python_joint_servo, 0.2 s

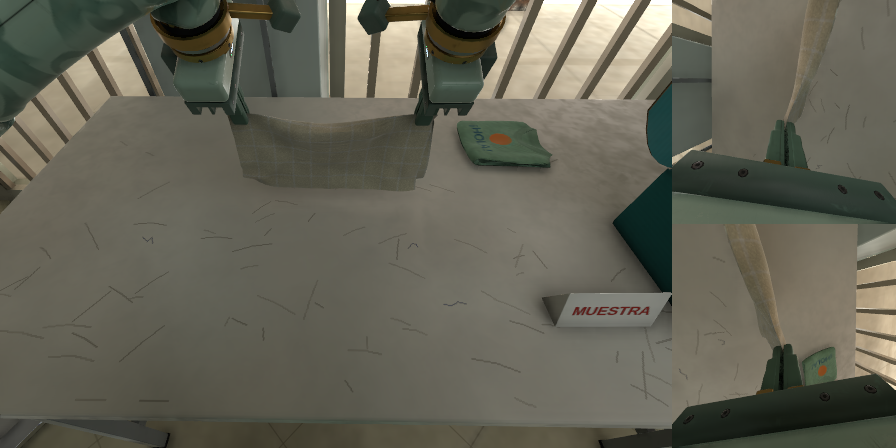R joints 138 27 -113 98 -109 84 -46, 607 -120 181, 40 -1 -91, 91 0 40, 2. L joints 102 29 -64 100 115 -131 19, 606 132 184, 41 -1 -91, -91 2 -41, 2. Torso joints 187. Base. Head 0 50. Camera 214 0 414, 64 0 -77, 0 -100 0
right.servo_j([2.408, 0.478, -1.969, 1.716, -1.909, 1.460, -0.797])
right.gripper.move(0.002)
left.servo_j([1.772, 0.505, -1.114, 1.741, 2.008, -2.291, 0.334])
left.gripper.move(0.002)
torso.move(0.187)
base.move(0.000, 0.000, 0.000)
head.move(0.000, 0.872)

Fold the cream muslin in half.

right.servo_j([2.408, 0.479, -1.969, 1.717, -1.911, 1.459, -0.796])
right.gripper.move(0.004)
left.servo_j([1.770, 0.505, -1.112, 1.742, 2.003, -2.290, 0.333])
left.gripper.move(0.005)
head.move(0.001, 0.869)
